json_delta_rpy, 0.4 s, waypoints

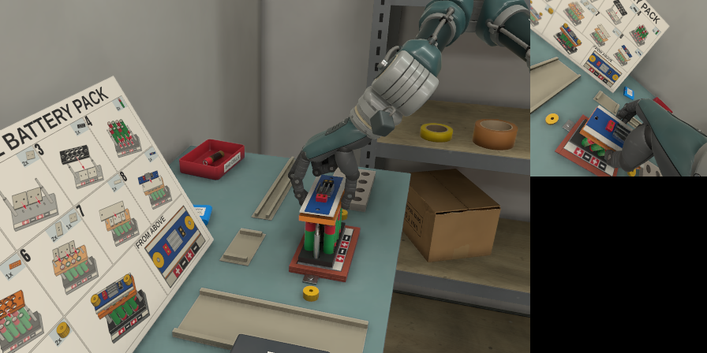R 454 -91 103, 0 -1 -100, 100 5 0, 50, tips 15 14 124, 24 78 125, 6 78 125, -10 42 56, -22 42 51. Base. Camera 289 666 517, 30 -85 -44, -94 -33 0

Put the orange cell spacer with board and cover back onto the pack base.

{"arm": {"position": {"x": 0.1, "y": 0.1, "z": -3.9}, "rotation": {"roll": 0.0, "pitch": -0.1, "yaw": 0.0}, "grip": 0.37, "thumb": {"thumb_x": 1.3, "thumb_y": 22.9, "thumb_z": -4.1}, "index": {"index_x": -0.9, "index_y": -11.4, "index_z": -2.2}, "middle": {"middle_x": 0.3, "middle_y": -12.6, "middle_z": -3.0}, "ring": {"ring_x": -0.1, "ring_y": 0.2, "ring_z": -0.2}, "little": {"little_x": 0.4, "little_y": 0.0, "little_z": -0.1}}, "base": {"forward": 0.0, "left": -0.1, "turn_left": 0.0}}
